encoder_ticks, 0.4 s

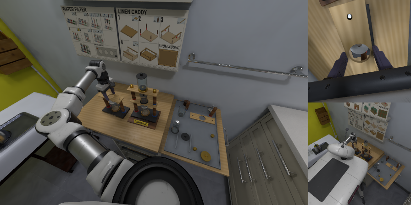R joints -69 92 88 69 89 93 108, 763 356 168, 0 0 -100, -95 31 0, 58. Torso joints 682. Base. Head 4 47. Camera 249 6 673, 68 5 -73, 7 -100 0
1267,3093,3050,2830,3059,3100,3276,58,682,0,0,2048,2094,2583

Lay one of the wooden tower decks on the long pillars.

1266,3084,3056,2831,3064,3091,3276,52,682,0,0,2048,2093,2582
